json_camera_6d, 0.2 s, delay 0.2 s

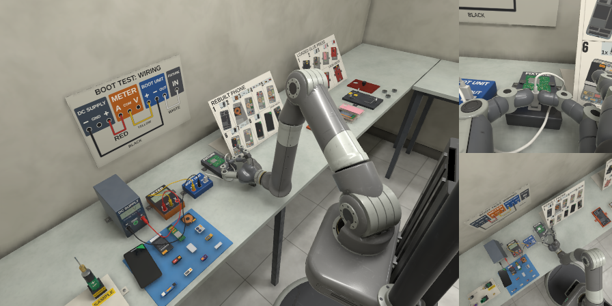R -12 44 1276, -73 -28 62, 66 -50 56, 5, tips 0 -15 159, 30 95 176, 0 13 160, -30 95 176. Base. Camera 1721, -6 -77 -63
{"arm": {"position": [-0.012, 0.044, 1.276], "rotation": [-0.154, -0.820, -0.551, 0.662, -0.499, 0.559], "gripper": 0.005, "thumb": [0.000, -0.015, 0.159], "index": [0.030, 0.095, 0.176], "middle": [0.000, 0.013, 0.160], "ring": [-0.030, 0.095, 0.176]}, "base": [0.000, 0.000, 0.000]}

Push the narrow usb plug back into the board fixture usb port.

{"arm": {"position": [-0.011, 0.050, 1.279], "rotation": [-0.157, -0.822, -0.547, 0.662, -0.499, 0.560], "gripper": 0.000, "thumb": [0.000, 0.003, 0.145], "index": [0.030, 0.095, 0.176], "middle": [0.000, -0.013, 0.143], "ring": [-0.030, 0.095, 0.176]}, "base": [0.000, 0.000, 0.000]}
